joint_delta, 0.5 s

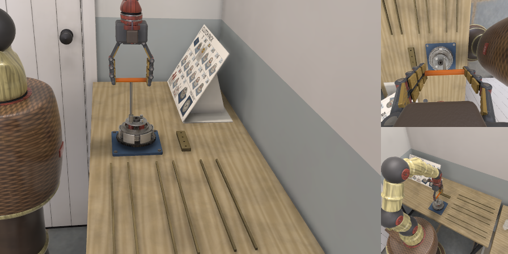R joints -7 -11 34 116 0 41 90, 417 46 1055, 0 0 -100, -99 -10 0, 93. Torso joints 276. Base. Camera 469 -1273 1544, 10 89 -44, 100 -8 6

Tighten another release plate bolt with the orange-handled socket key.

R499492491500499515502492 B500500500
